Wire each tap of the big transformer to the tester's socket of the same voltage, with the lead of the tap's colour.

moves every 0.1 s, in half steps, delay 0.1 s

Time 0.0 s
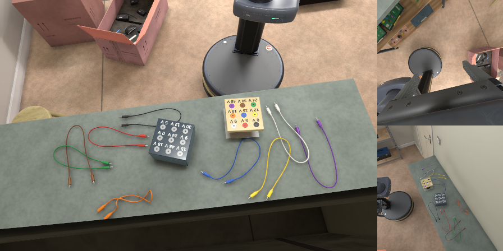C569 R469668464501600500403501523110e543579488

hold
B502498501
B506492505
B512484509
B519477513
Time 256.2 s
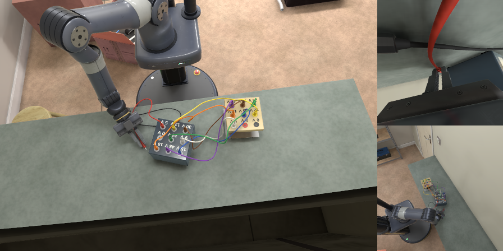C569 R435737322548557434581500559010e409622367

R493402506510488517500
R491386507511484524500
R491378507511480526500
R494374508512480527500
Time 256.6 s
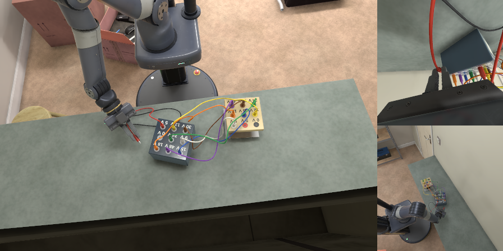C569 R434715324545568443574507567010e420600381

R501376509514480528500
R512380512512480527500
R522380514512480527500
R534380517514480528500
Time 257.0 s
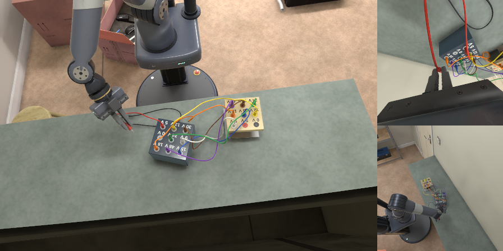C569 R435688326537582456561514578010e436583403

R540386519515480526500
R546390520513480525500
R552390520512480527500
R564400518514482528500
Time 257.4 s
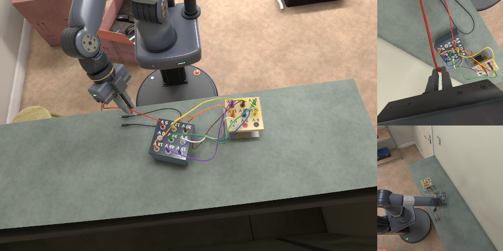C569 R444663330524592470545517588010e447577421

R577410518515482526500
R590426514513480525500
R601438513513480525500
R613458511513480525500
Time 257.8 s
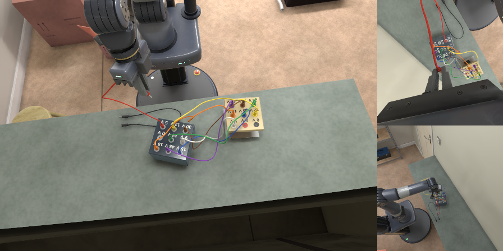C569 R462645334507598481528516595010e450577428

R619478507513480525500
R620498503513480525500
R618512502513482525500
R616526504512482527500
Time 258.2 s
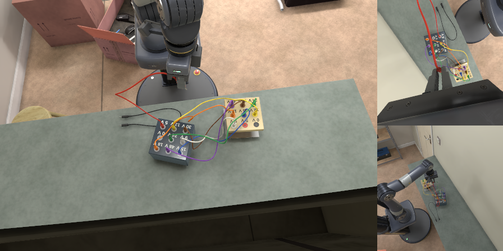C569 R487641335489599491511510599010e457578418

R612542502512482529500
R604558501511486526500
R593572500507490525500
R580586501504494521500
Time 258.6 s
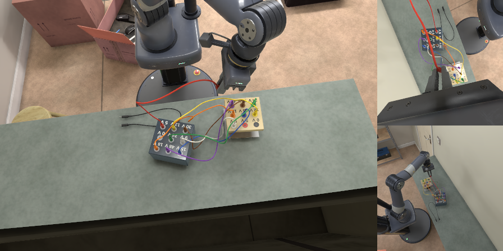C569 R511651335469595497498503600010e474585403

R569596501502498520500
R559604499500500520500
R555612499499500517500
R548612501500500515500
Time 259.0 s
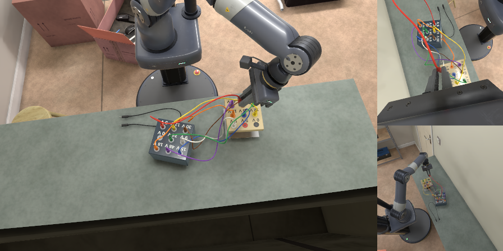C569 R527673334453588498496501600010e493598393

R543610501500500515500
R533606499500500511500
R522594500499500506500
R510572502
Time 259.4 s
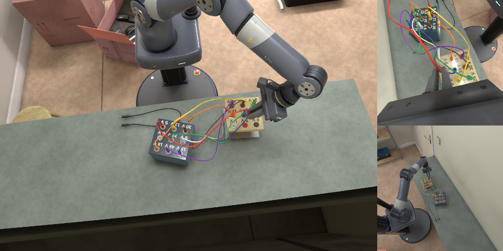C569 R536697334445583498496500600010e507615386

R504546502
R499520502500500500500
R497504503
hold
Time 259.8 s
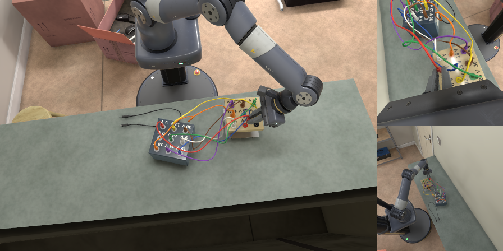C569 R537706334444583498496500600010e511622384

R497498501
hold
hold
hold
hold
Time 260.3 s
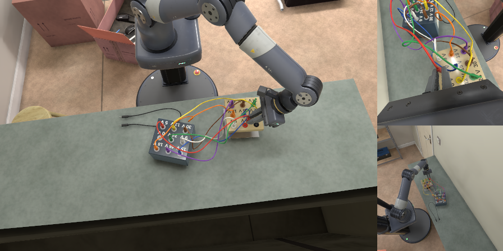C569 R537706334444583498496500600010e511622384

hold
R497496503
hold
R497498501
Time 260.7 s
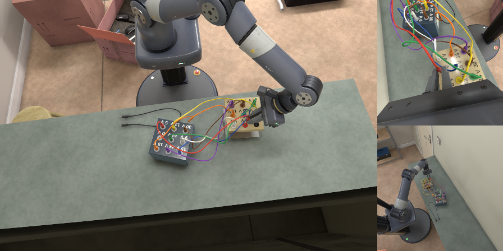C569 R537705334444583498496500600010e511621384

hold
hold
R499508502499500502500
R499518502
R499520502
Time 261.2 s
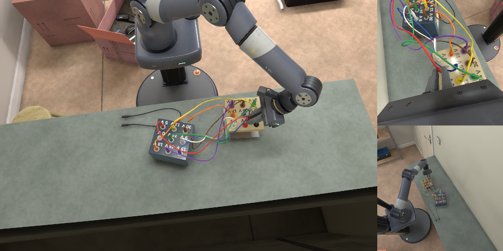C569 R537707334443582498496500600010e511622384

R497518503
R493514501
R491510501
R493508501
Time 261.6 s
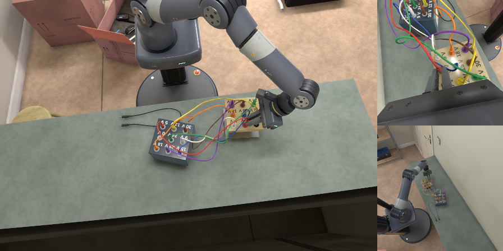C569 R536711334443582498496500600010e512624383

R495508502
R497510501
R497510501
hold
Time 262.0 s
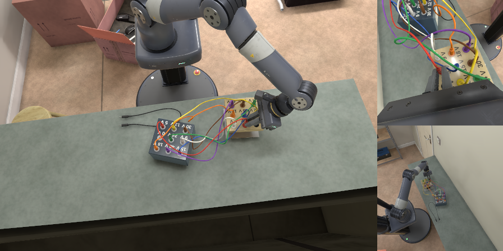C569 R536713334443582498496500600010e512625383

hold
hold
hold
hold
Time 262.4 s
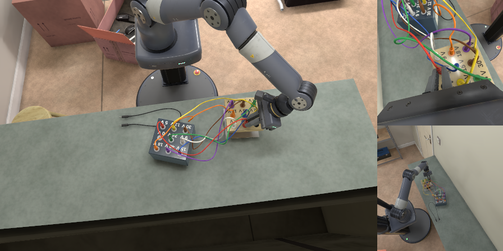C569 R536713334443582498496500600010e512625382

hold
R497508501
R497514501
R497518501500500500500
R496522500
R496526500
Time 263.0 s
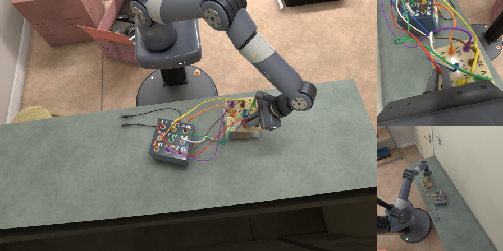C569 R536714334442581498497501600010e513626382

R496526500
R496522500
hold
hold
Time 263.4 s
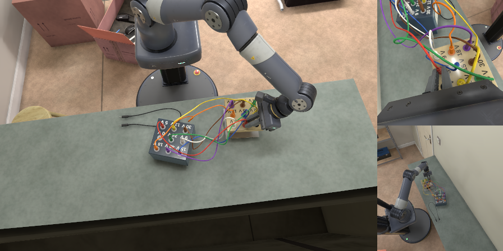C569 R536715334441581498497501600010e513627382

R496510500
R496500500
R496496500
hold
hold
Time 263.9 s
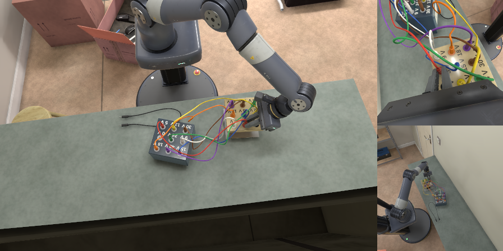C569 R536715334443582498497500600010e513626382

R497496501498500499516
hold
R497498501
hold
